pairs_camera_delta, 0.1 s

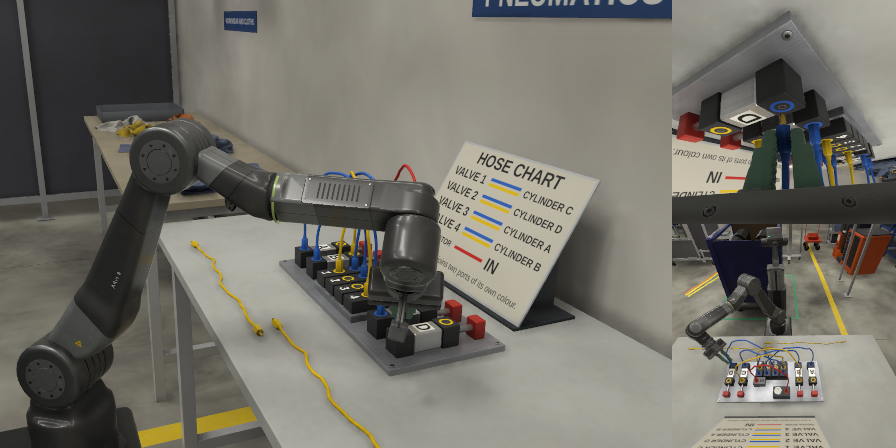R 109 142 1087, 4 47 88, -99 -8 9, 12. Base. Camera 551, 2 -95 -30

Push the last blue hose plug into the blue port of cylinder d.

position x=-1 y=+2 z=+1 rotation rx=-0.2 ry=+0.3 rz=-0.8 grip=-12 | base forward=+0 left=+0 turn_left=+0.0
